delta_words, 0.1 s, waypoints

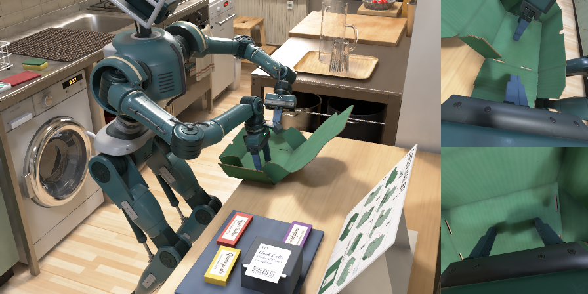R 123 865 1485, 20 98 -8, -37 0 -93, 79. L 181 826 1684, -24 67 -71, -95 0 32, 0. Base. Camera 1682, -1 47 88, 100 2 0

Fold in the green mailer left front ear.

R down 10 near 1 tipaway 0 open 1 L left 8 away 23 tipaway 2 ccw 3
